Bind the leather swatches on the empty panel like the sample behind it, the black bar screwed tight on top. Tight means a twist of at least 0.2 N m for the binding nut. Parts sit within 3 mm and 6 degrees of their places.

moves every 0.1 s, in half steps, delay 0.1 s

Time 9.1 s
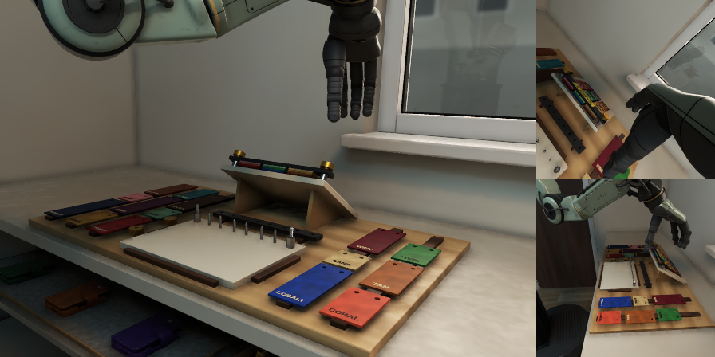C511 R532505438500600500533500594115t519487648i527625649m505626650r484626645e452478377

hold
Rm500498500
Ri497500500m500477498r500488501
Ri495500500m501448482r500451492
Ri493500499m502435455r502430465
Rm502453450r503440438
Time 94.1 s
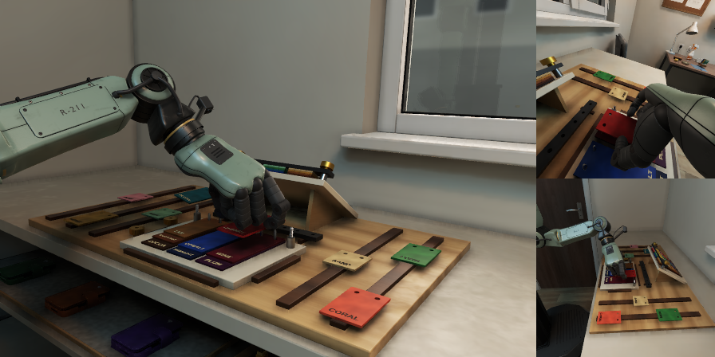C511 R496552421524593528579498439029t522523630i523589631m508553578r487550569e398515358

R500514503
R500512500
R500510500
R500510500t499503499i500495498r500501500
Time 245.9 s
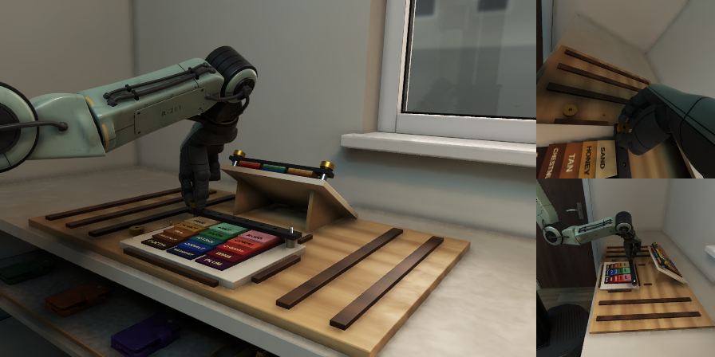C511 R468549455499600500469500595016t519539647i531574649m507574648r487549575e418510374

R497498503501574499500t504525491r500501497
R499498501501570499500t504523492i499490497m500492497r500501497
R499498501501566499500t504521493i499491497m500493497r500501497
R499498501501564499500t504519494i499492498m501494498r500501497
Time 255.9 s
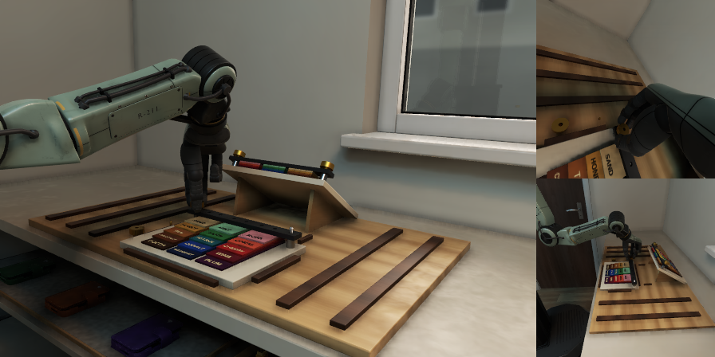C511 R468549455500600501487499599020t519533648i531572650m508574650r486548580e414512371

Rt502523494i498490496m499488496r500500496
Rt503525492i498489495m499487495
R500498500500506500500i498488496m500488495r500500496
R500498500500514500500t503527491i497486495m499486494r500500497
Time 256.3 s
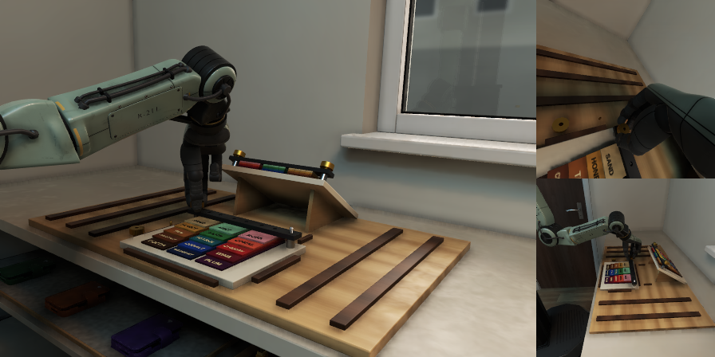C511 R468549455500600501487499599016t519536648i531570650m508572650r486548577e414512371

R500498500500522500500t504530489i497485494m499484493r500500497
R500498500500530500500t505533487i497484493m499482492r500501497
R500498500500536500500r500501497
R499498501500540500500r500501497
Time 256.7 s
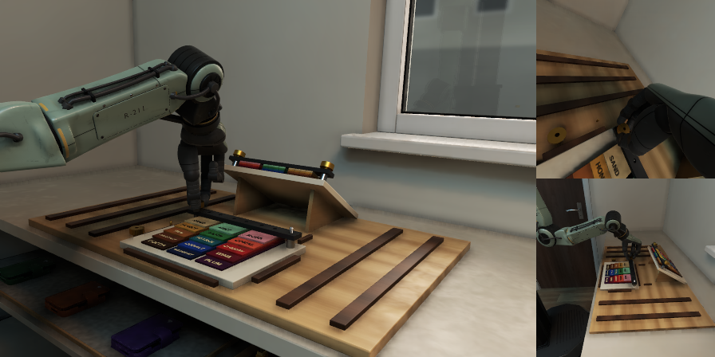C511 R468549455499600501506499600015t517537648i532569649m508572650r486549572e410513368

R499498501500544500500t507533487i496485494r500501497
R500498500500544500500t507526491i496489496m499485493r500501497
R501500499500544500500t507525492i497491497r500501497
R503500500499544499500t509528490i497490496m498482491r500501498
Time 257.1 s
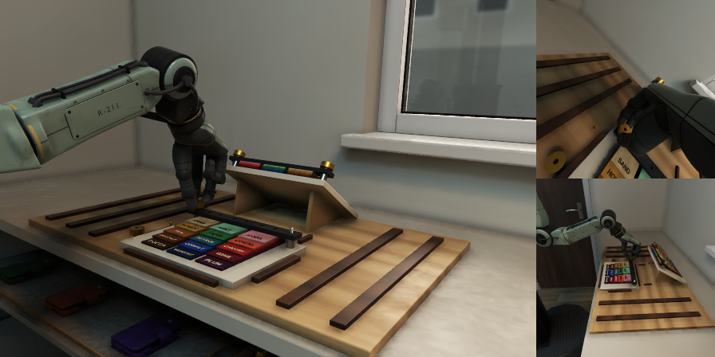C511 R468549455499600501538499593014t516537648i531568649m509574651r486550569e405514365

R501500499499544499500t509531488i497488495m498480490r500501499
R501500499500544500500t510533487i497487494
R501500499500544500500i497487495m499479490
R501498499499544499500i497488495
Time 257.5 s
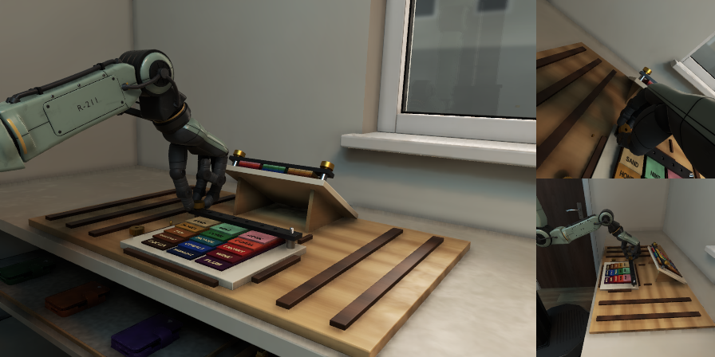C511 R467549456500600501566499575012t521539648i530565648m507574651r486551567e401515363

R504498496499536499500t501530488i498489496m499476489
R505502491499524501500i498490496m500480491
R502504489499518501500
R498506487497514500500t494520492i497487495m502482492
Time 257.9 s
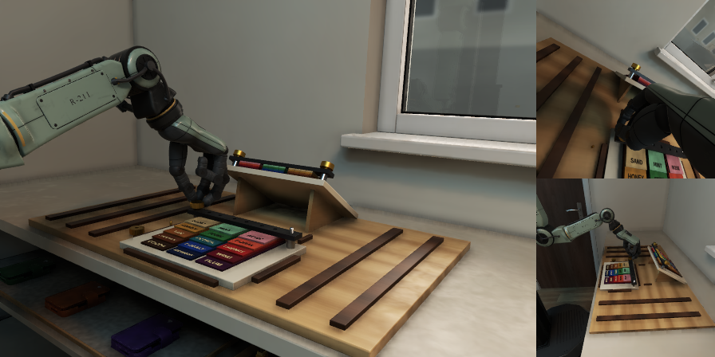C511 R468548457500600502581498558000t530551644i530564648m506570650r486551567e401514365

Rt494520491i497486495m500481491
Rt494521491
Rt495522490i498484494m498479490
hold
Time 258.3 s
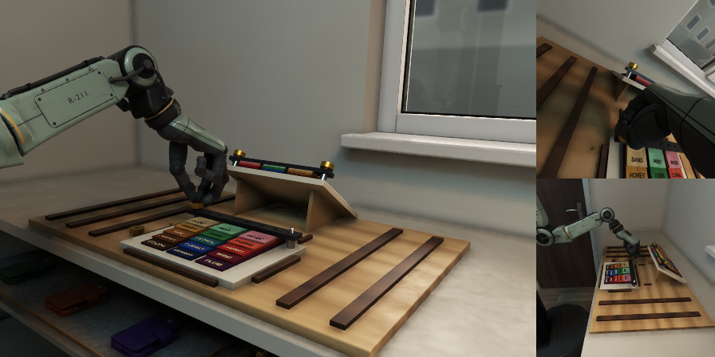C511 R468548457501600502584498554000t529551645i529564649m507570651r486551567e401514365

R500498497500500500500
Rt494523489i496484493
Rt494523490
Rt495522490m502486493
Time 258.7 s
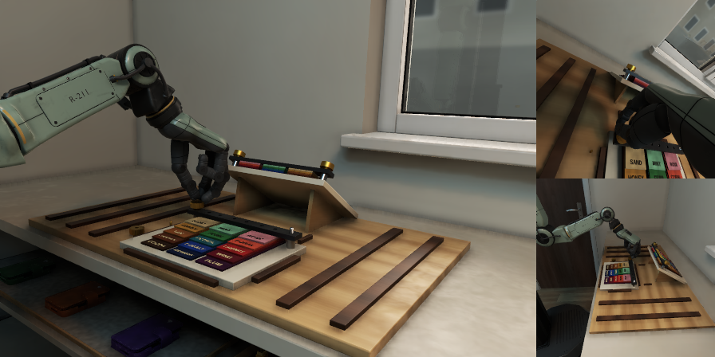C511 R469547458502600503584497554000t529551645i531564649m504563648r486551567e401514365

R498498499500500500500t495523489
hold
R497502497
Rt496521489
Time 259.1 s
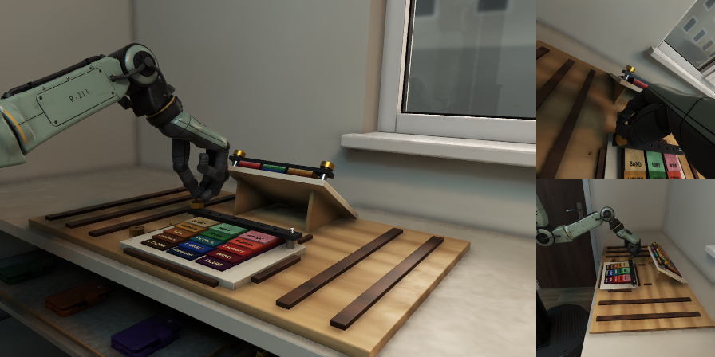C511 R470547458502600504584496554000t528552645i531564649m506561648r486551567e401514365

Ri496485494
Rt496518490i496486494
Rt495508494i498494497m501496496r500499503
Rt495487501i501510501m501510500r500499506
Rt495474504i501518502m501520502r500497511
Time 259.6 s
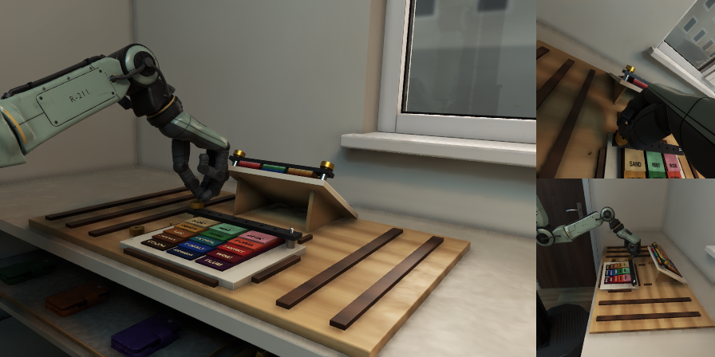C511 R470547458502600504584496554000t523554643i531565650m507561648r486551569e401514365

Rt496475505i501516502m501519503r500498509
Rt498479504i500511500m500513502r500499506
Rt500486503
Rt500497501i500501499m500501500r500500501
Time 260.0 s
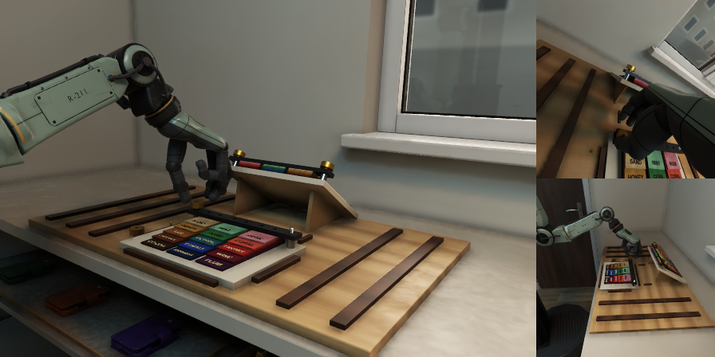C511 R469547458502600503584497554035t519528648i531583651m508581650r486549579e401514365

Rt500502500
Rt500505500
hold
Ri499499500
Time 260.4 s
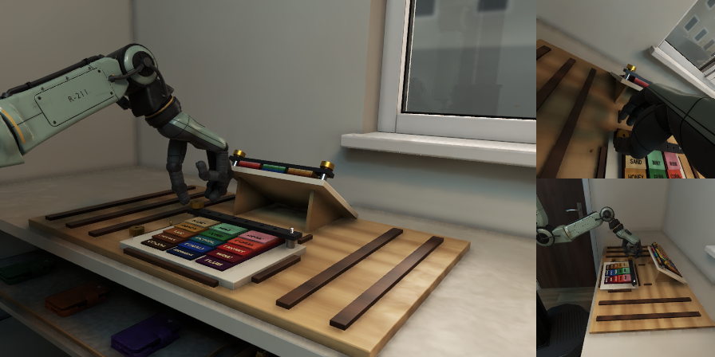C511 R469547457502600503584497554035t519528649i531583650m508582650r486548580e401514365

hold
Rt501501500
Rt501502500
hold
Rt500501500
hold
R500502497i500497500m500498500
R495516485492500503500t500503499i500498499m500498499
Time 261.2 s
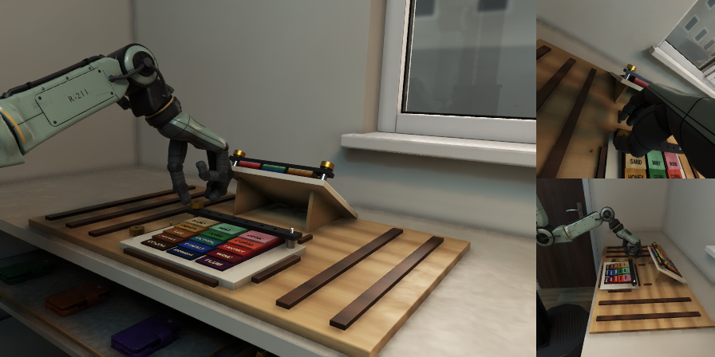C511 R469547458502600503584497554033t520530649i531582650m508582650r486548580e401514365

R490530469488500505500t500507499i500496499m500497499r500500499
R491524476492500503500t500508499i500497499m500497499r500500498
R496510489t500507499i500497500m500496499r500500497
Rt500502499i500498500r500500497
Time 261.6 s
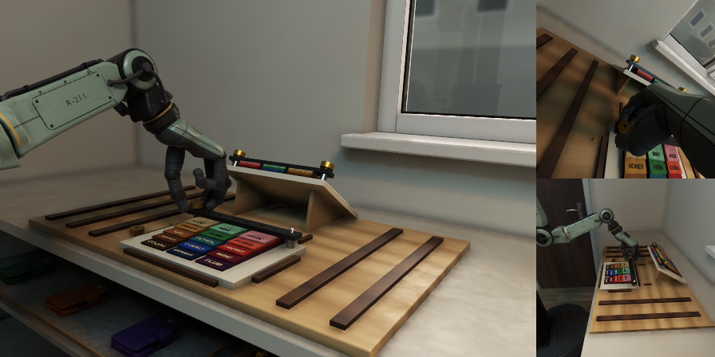C511 R467551454500600498584501554026t520536648i531579649m509582650r486549579e400514364

Rm499495499
Rt500499500
hold
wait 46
R497508492497504503500
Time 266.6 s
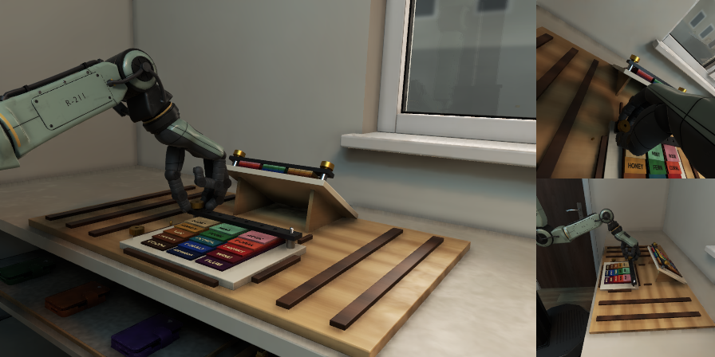C511 R467551454500600498584501555024t520538647i531579650m509582650r487548576e400515364

R497508492497510503500
R497508495499516501500
R495510493499522501500
R497510492497526503500
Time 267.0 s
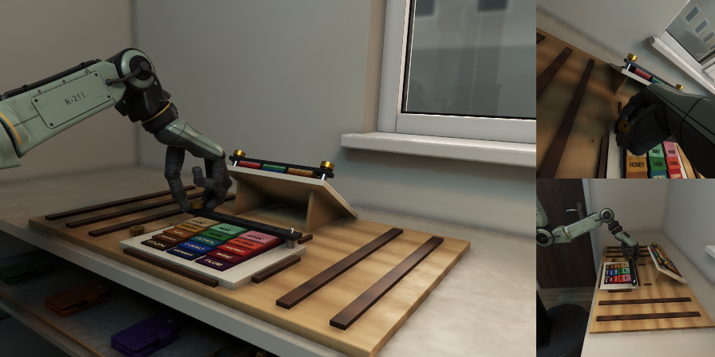C511 R467550454500600498588501548024t520538647i531578650m509583650r487548576e400514365

R497508492497526503500
R498508490497526503500
R498510490497526503500
R496510489497526503500t500501500
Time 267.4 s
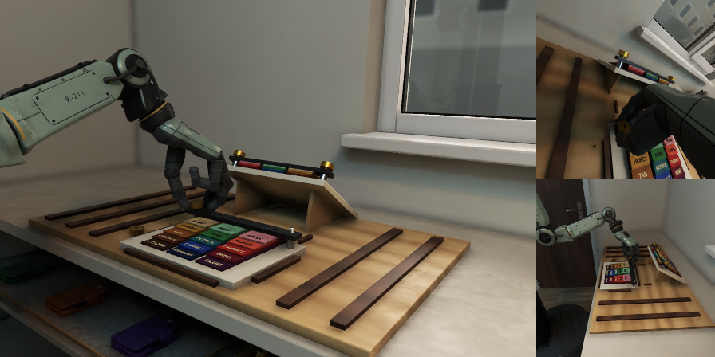C511 R468550454499600499595501531026t520537647i531578650m510586651r487548576e401514367

R496510489497526503500t501503499i499498499m498490497
R496510489497526503500t501504499m498488497r500501499
R495510488497526503500t501505499
R496510486497522503500t501505499i500498500m497487497
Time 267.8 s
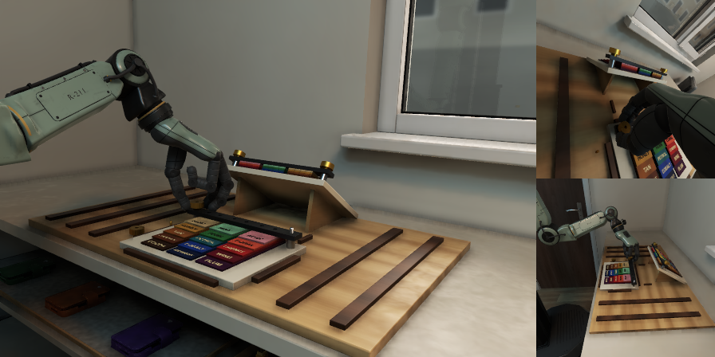C511 R468550455499600500599501515025t520538647i530576649m511588651r486549575e402514370

R496510486496520504500t501506499m496486497r500500499
R496510486496516504500t501507498i500497499m496485496
R496510483t501508498m496484496r500500499
Rt502509497r500500499
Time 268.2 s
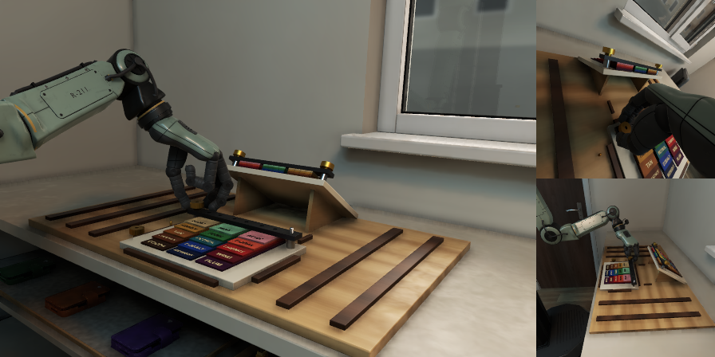C511 R468550455499600500600501506024t519538647i530575649m512589652r486549574e402513373

Rt502510497i500498499m496483495r500500499
Rt502511497i499497499r500500499
Rt502512497m496482495r500500499
Rt502513496i499496499r500501499
R496510480m496481495r500501498
Rt502514495i500495499
Rt502515495m495480494
R497510482495510503500t502516495i499494499
R497510482496516504500t502517494i499494498m495479493
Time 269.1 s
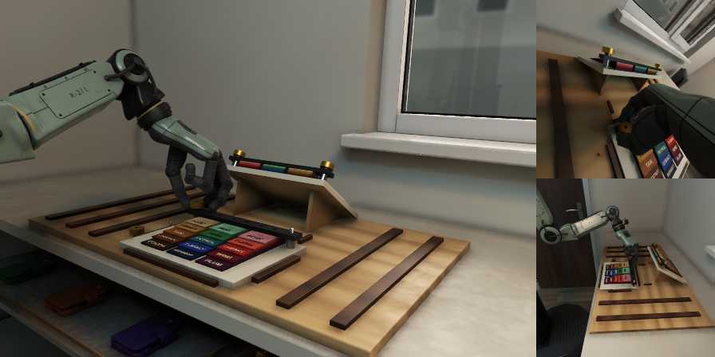C511 R468550455499600500600501506023t519539647i530574649m513589652r486550571e402513372

R497510482496522504500
R497510479496526504500t503519494i499494498m495478493r500500499
R496510480496530504500t504520493i499494498
R497510482496532504500t506521493i499494498m495477493
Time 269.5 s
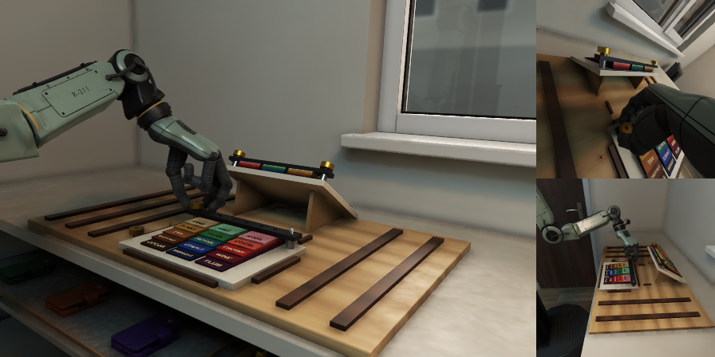C511 R468550455499600501600501496023t516539647i530572648m513590652r486550571e403513375

R496510483496530504500t506522492m494476492r500501499
R496510483495530506500t503523492i499495499m495475492
R496510483496530504500t503523491i499496499m495474492r500501499
R495510482496530504500t500520492i500497499m495474491r500500499
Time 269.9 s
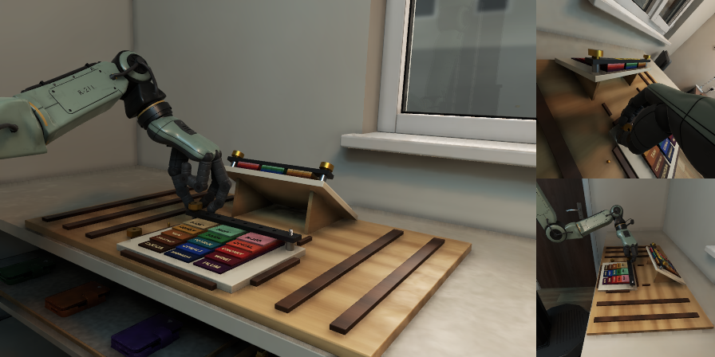C511 R468550455499600501597501477013t523545646i529567646m512589652r486551570e404511379

R493510481496528504500t498516494i500496499m495476492r500500499
R489510482498524506500t498514494i500493498m495477492r500500499
Rt499514494i499491497m496479492
R488506489t501513494i498489496m497482493r500500499
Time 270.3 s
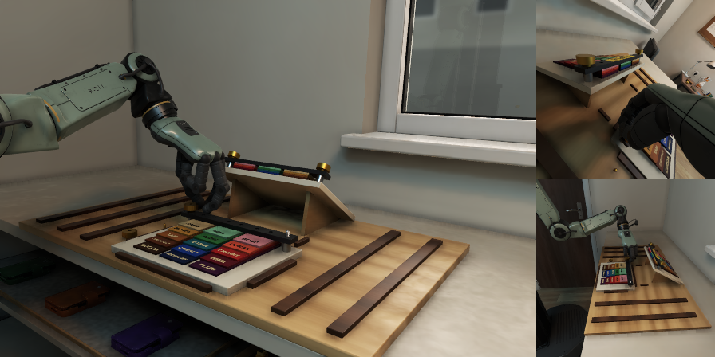C511 R469551454499600501592501461000t523557642i530569648m510576649r486551568e406510383

Rt501513494i498488496m499487495
R498500499500500500500t501510496i498489497m499490497r500501498
R499498499t500503499i499492499m500494499r500501497
Rt499498501i500496500m500499501
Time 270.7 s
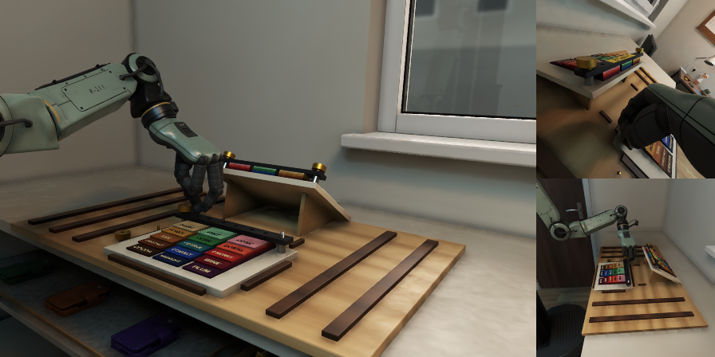C511 R468551453498600501592502460000t522558642i530568648m508565646r486552567e406510383

Rt498492503i501499500m500502501r500501497
Rt498489504i501501501m500503502r500501500
Rr500499503
R501500499t500503499i500498499m500499500r500498506
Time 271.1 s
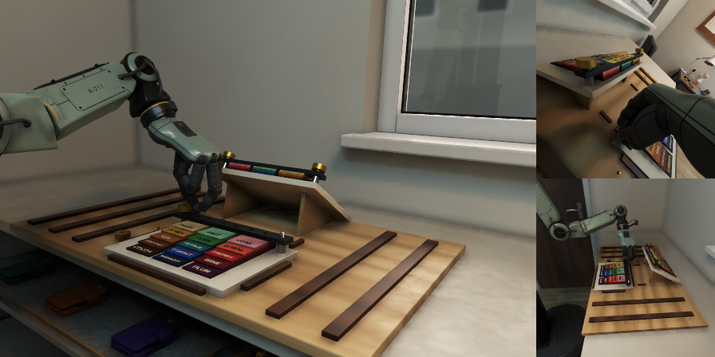C511 R468551453498600501592502460000t520550646i531567649m508566648r487552565e406510383

Rt502519493i498490496m500492497
Rt504529487i497485494m499487494r500500502
Rm499489494r500501499
Rt502514493i498492497m499493496r500501497
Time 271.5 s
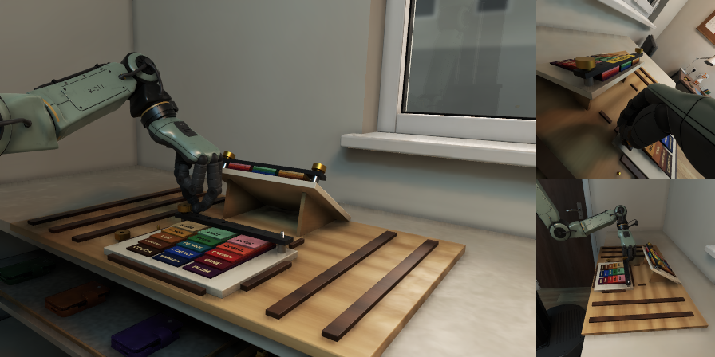C511 R468551453498600501591502460000t520555644i530564648m508563647r487550570e406510384

R497500500t499488504i501504502m500505503r500497510
Rt499491504i501501502
hold
Rt499496502m500504502
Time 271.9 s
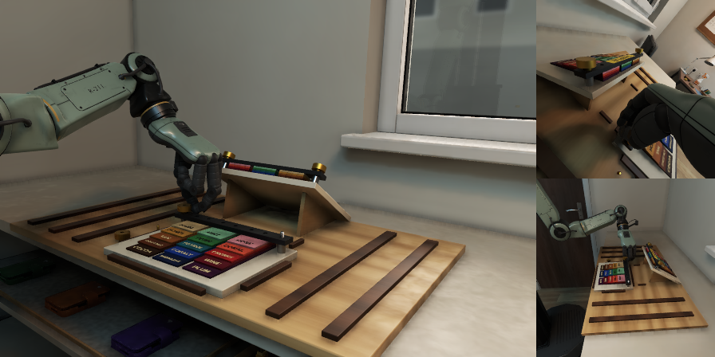C511 R468551453498600501591502460000t519549647i531567650m508565649r487548577e406510384

Rt500493501i500506500m500507501
Rt500490500i500510500m501511500
Rt501488500i500513500m501514500
Rt500489500i500512500m501515499
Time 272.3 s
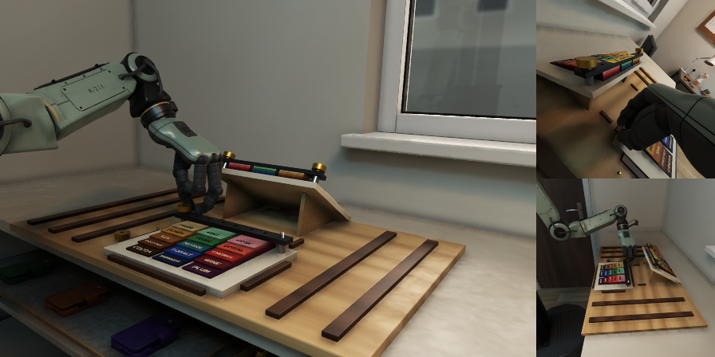C511 R468551453498600501591502460011t519541649i531571650m508573650r487548579e406510384

Rt501493500i500507500m500506500
Rm499500500
hold
Rm500498500
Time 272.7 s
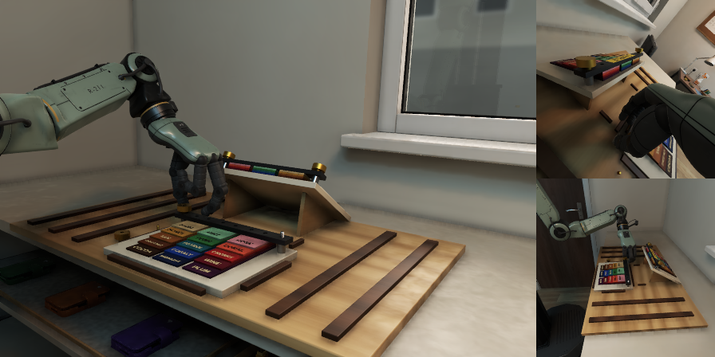C511 R468551453498600501591502460033t520531648i531582650m508584650r487548579e406510383

hold
hold
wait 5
R500492500500500497500
R499482501498500496500
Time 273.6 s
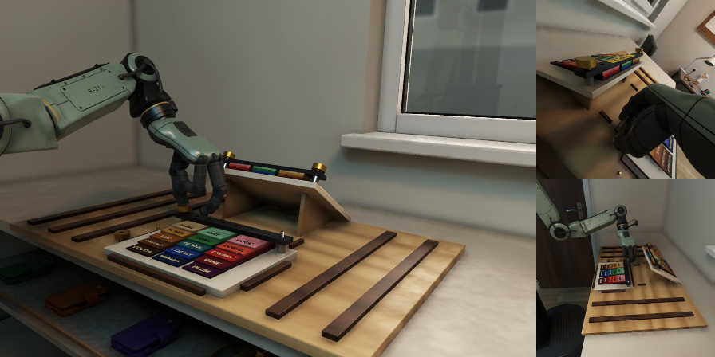C511 R468551453498600501591502460032t520530648i531582650m508582650r487548579e406510383

R499478501
R500478500500494500500
R498486496500466500500
R495492493500436500500
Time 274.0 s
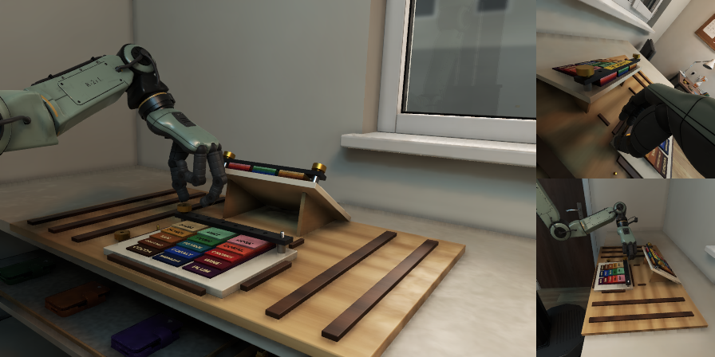C511 R468546453500600500594500465032t520530648i531582650m508582650r487548579e406510384

R494496489500422500500
R492498488500420500500
R491500489501424499500
R491500489503428500500
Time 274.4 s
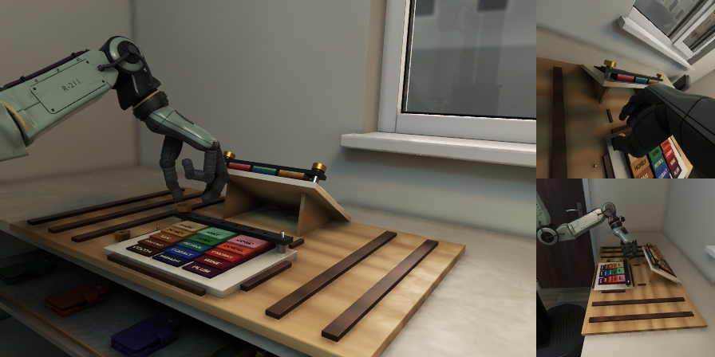C511 R466546451500600499598500521032t520530648i531582650m508582650r487548579e401514370

R491502489501432501500
R494500489500436500500
R494500492501436499500
R495502493501438501500
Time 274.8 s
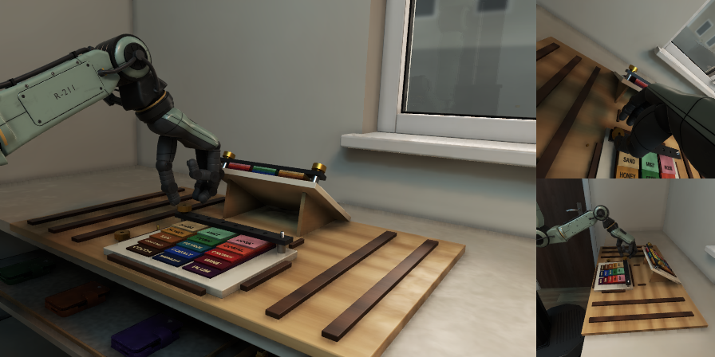C511 R465546449500600499574500567032t520530648i531582650m508582650r487548579e398515360

R497500495501440501500
R498500496500438500500
R498500496500434500500
R499500499500432500500
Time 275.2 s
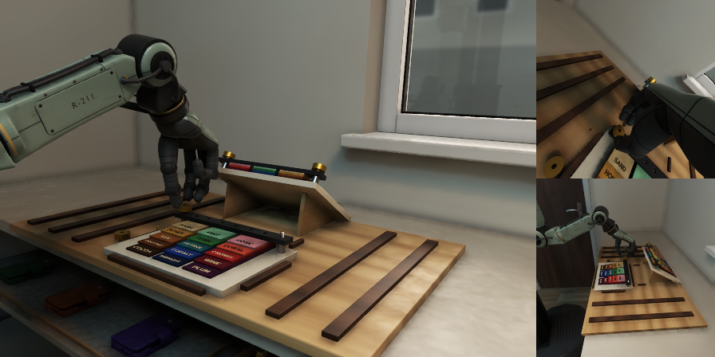C511 R464546448501600500535500594032t520530648i531582650m508582650r487548579e399515360

R500500500499430501500
R500500500499434501500
R501500499500460503500
R500500500500486503500
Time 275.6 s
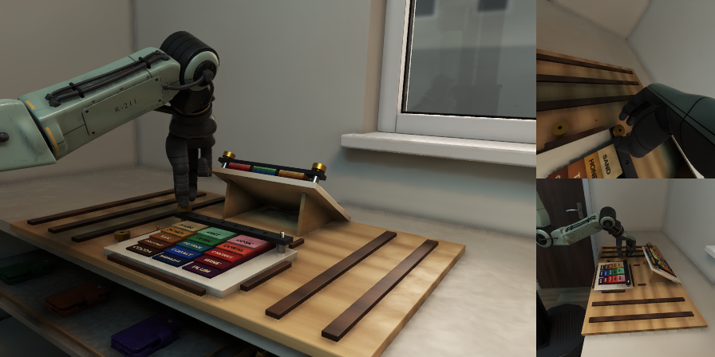C511 R464546448501600500487500599032t520530648i531582650m508582650r487548579e408513366

R500500500
hold
hold
hold
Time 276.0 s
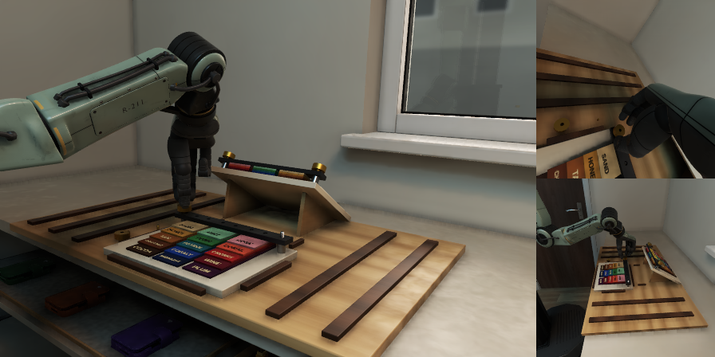C511 R464546448500600500484500599032t520530648i531582650m508582650r487548579e410513367

hold
R499506499
R496510499t500501500i500499499m500499500
R497514500t500502500i499497500
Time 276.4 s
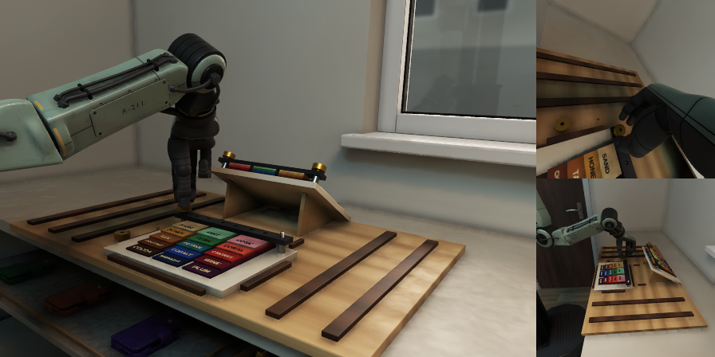C511 R464546448500600500484500599032t520530648i531582650m508582650r487548579e410513367

R500514500t500507499i499495499m500497499r500501498
R501512499t500501500i500499500m500499500r500500501
R500508500t500506499i500498499m500496499r500500499
R500504500t500498501i500500501m500500501r500500501
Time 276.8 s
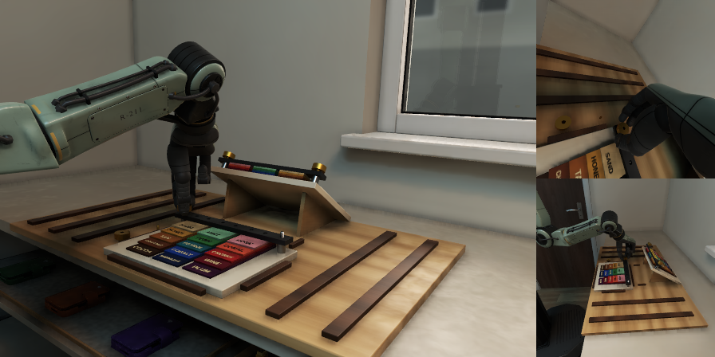C511 R463549448499600500484500599025t520534648i530578650m508580649r487548579e409513366

R500502500t500501500i500499500m499500500
R500502500t501510498i499495499m500495499r500500498
Rt502519494i499490497m500490496r500500496
Rt501519494m500491497
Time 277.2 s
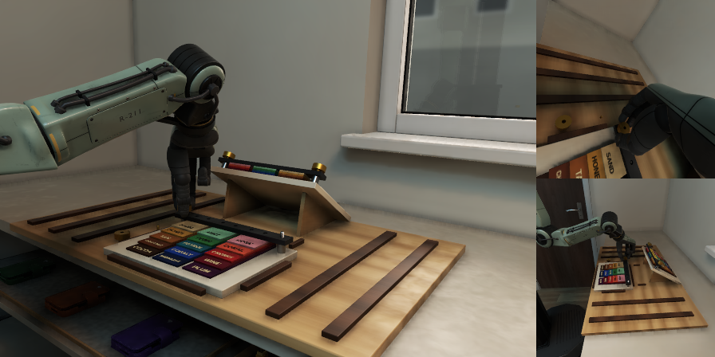C511 R463550447500600500484500599020t521537648i530575649m508576649r487549578e409513366

Rt501516495r500500497
Rt501517495i499492498m499493498r500500497
Rt501518494i499491497m499492497r500500497
Rt501519494i499490497r500501497
Rt501521493m500491497
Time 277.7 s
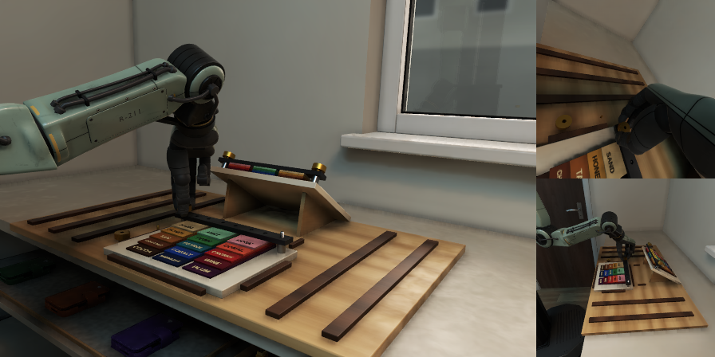C511 R463550447500600500484500599016t521539648i530574649m508574648r487549573e409513366

Rt502522493i498490497r500501498
Rt502523492i498489497m500491497r500501498
Rt502524491m500490496
hold
R499500501500506500500t502526491i498487496
R499500501500514500500t502527490m499489495r500501499
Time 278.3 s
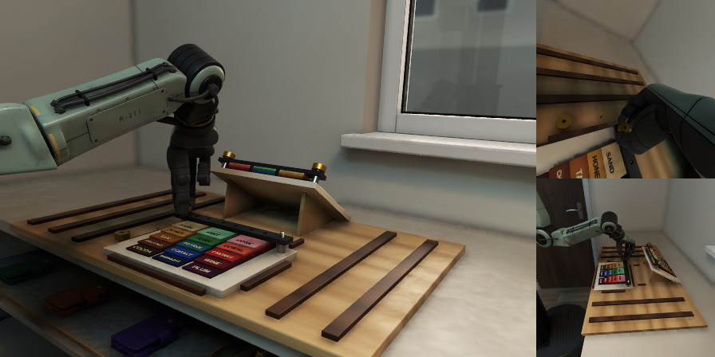C511 R463550447500600500484500599016t521539648i531574649m508574649r487550570e409513366

R499500501499520499500
R499500501499522499500t503529489i498487495m499488495
R500500500500524500500i498486495r500500499
R501500501500524500500t506531488m500487494
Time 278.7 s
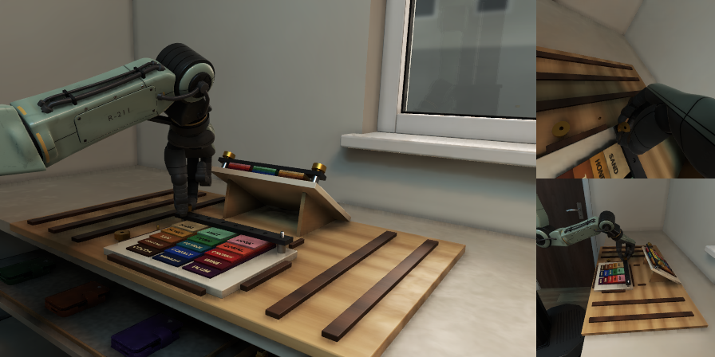C511 R463550448500600499497501600015t518539648i531573649m507574649r486551569e406514364

R500500500500524500500
R500500500501524499500t508532487i497487495m500485494
R499500501501524499500
R499500501500524500500
